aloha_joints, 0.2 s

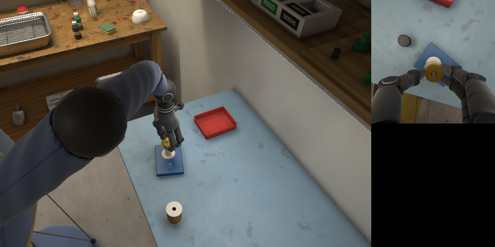R joints 131 3 -123 103 -52 33 -110, 691 132 110, 0 1 -100, 50 -87 0, 34, tips 0 -28 176, 15 27 178, -15 29 178. Torso joints 556. Base. Camera 612 -594 1017, 14 66 -74, 98 -20 1
[2.288, 0.060, -2.138, 1.805, -0.904, 0.570, -1.925, 0.22, 0.000, -0.028, 0.176, 0.015, 0.027, 0.178, -0.015, 0.029, 0.178, 0.556, 0.000, 0.000, 0.000]

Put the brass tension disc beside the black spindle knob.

[2.295, 0.062, -2.135, 1.804, -0.907, 0.578, -1.927, 0.13, 0.000, -0.010, 0.170, 0.015, 0.013, 0.173, -0.015, 0.013, 0.173, 0.556, 0.000, 0.000, 0.000]
